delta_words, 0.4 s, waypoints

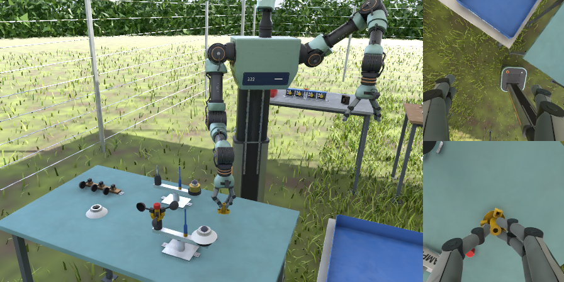R 66 802 1301, 0 100 0, 95 0 30, 7, tips 0 -12 145, 12 12 146, -12 12 146. L 661 433 1421, 0 100 0, -99 0 -10, 126, tips 0 75 145, 12 -74 147, -12 -74 147. Base. Camera 885, 1 36 93, 100 -2 0

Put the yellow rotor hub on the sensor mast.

R left 2 up 7 away 13 tipaway 0 close 7t500514494i500488495m500489496 L near 1 tipaway 0 B500500500
